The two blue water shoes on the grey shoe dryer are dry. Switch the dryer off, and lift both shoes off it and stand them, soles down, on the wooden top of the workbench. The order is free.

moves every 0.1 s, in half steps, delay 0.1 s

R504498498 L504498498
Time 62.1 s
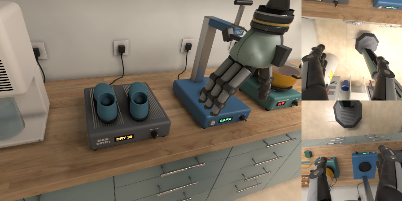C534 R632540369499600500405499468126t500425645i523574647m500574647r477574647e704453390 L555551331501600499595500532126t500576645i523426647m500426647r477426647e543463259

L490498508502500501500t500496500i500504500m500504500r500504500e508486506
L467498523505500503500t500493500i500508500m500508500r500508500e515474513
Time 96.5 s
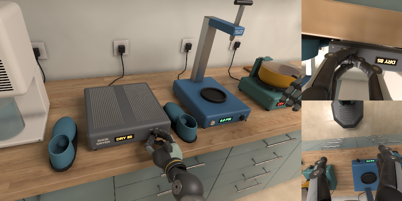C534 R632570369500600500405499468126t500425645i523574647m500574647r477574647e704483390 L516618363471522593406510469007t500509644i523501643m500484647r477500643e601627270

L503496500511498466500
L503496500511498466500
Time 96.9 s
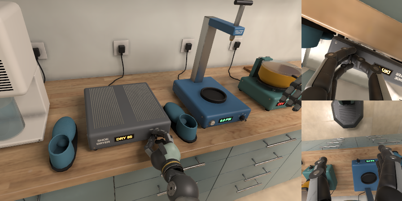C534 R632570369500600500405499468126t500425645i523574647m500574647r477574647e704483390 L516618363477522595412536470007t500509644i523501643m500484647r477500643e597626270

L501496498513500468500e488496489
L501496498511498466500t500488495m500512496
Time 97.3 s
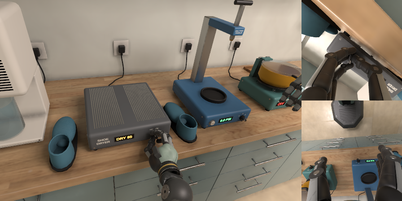C534 R632570369499600500405499468126t500425645i523574647m500574647r477574647e704483390 L516618363482518597424560475007t500509644i523501643m500484647r477500643e595626269

Li500499500r500499500
Lt500501500m500499500
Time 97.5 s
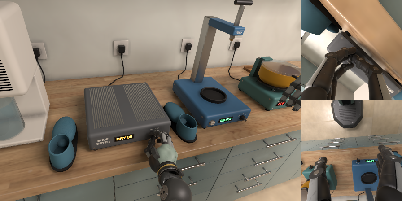C534 R632570369499600500405499468126t500425645i523574647m500574647r477574647e704483390 L516618363483518597427563476008t500510645i523501643m500484647r477500643e594625269

Lt500501500i500498500m500498500r500498500
Lt500502499i500497500m500497500r500497500
Lt500506500i500492501m500494500r500492501
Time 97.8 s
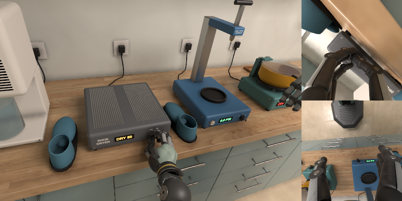C534 R633570369499600500405499468126t500425645i523574647m500574647r477574647e703483390 L516618363483517597427563476011t500511645i523500643m500483647r477499643e594625269

Lt500510500i500484503m500492500r500486503
Lt500512500i500483502m500490499r500482503
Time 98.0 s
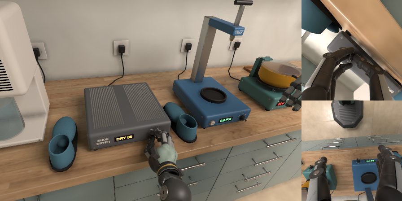C534 R632570369499600500405499468126t500425645i523574647m500574647r477574647e703483390 L516618363483517597427563476016t500514645i523496644m500480647r477495643e594625269

Lt500509500i500484502m500494499
Lm500498499r500491501
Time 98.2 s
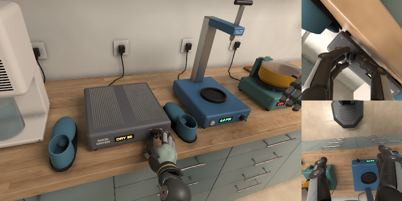C534 R632570369499600500405499468126t500425645i523574647m500574647r477574647e703483390 L516618363483517597427563476029t500521645i523485646m500474647r477484646e594625269

Lm500501500
L508496489t500503500i500495500m500499500r500495500
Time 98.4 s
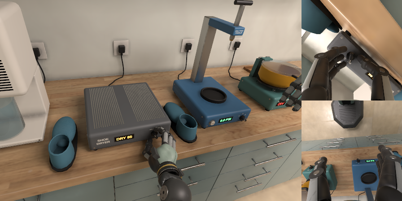C534 R632570369499600500405499468126t500425645i523574647m500574647r477574647e703483390 L516618363483517597427563476033t500524645i523479646m500473646r477479646e594625269

L515490469t500506500i500493500m500495500r500493500
L521482446t500509500i500490500m500492500r500490500e517486444
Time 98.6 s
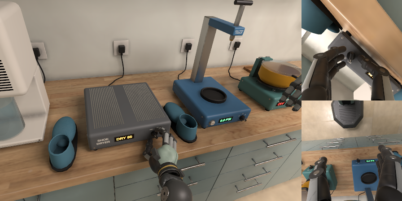C534 R632570369500600500405499468126t500425645i523574647m500574647r477574647e703483390 L517617361483517597427563476034t500525645i523477646m500473646r477477646e595625268

L526474428t500512500i500489500m500490500r500489500e522476420
L524472431t500512500i500488500m500489500r500488500
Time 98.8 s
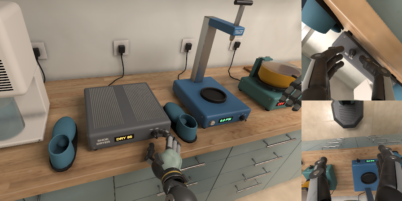C534 R632570369500600500405499468126t500425645i523574647m500574647r477574647e703483390 L519615355483518597427563475044t500530645i523471646m500468646r477471646e597624263

L520476450t500509500m500492500
L512484472t500506500m500497500
